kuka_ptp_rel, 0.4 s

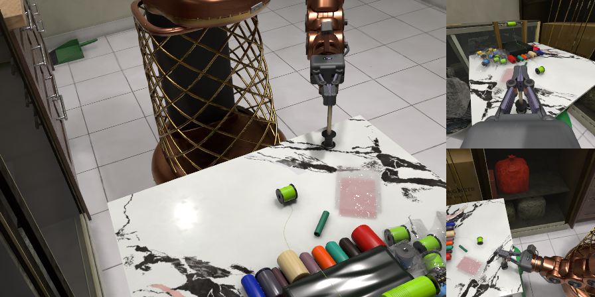R joints -3 23 -29 26 -92 24 1, 710 24 788, 87 -50 -2, -50 -87 0, 0. Torso joints 523. Camera 1366 -420 1281, -75 24 -61, 38 92 -11

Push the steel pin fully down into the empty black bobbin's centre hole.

PTP_REL {A1 -4.16, A2 -1.44, A3 -0.68, A4 1.35, A5 3.63, A6 -1.28, A7 1.91}
GRIP(39.4)
